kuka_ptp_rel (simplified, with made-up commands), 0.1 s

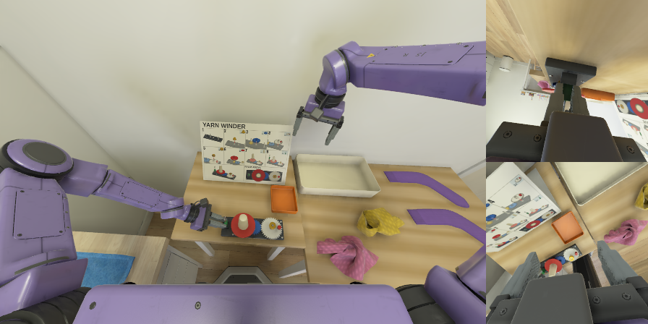R joints 150 27 29 94 116 87 -151, 520 -225 363, 0 0 -100, -42 -91 0, 94. L joints 106 36 20 118 55 -25 20, 338 83 53, -6 -79 -62, 100 -6 -1, 15. Torso joints 838. Base. Head 0 52. Camera 125 0 727, 62 0 -79, 0 -100 0

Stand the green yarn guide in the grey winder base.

R: PTP_REL {A1 -0.05, A2 0.00, A3 -0.01, A4 -0.06, A5 0.00, A6 0.01, A7 -0.05}
L: PTP_REL {A1 -0.01, A2 -0.05, A3 0.01, A4 -0.04, A5 0.01, A6 -0.02, A7 0.05}
L: GRIP(0.0)
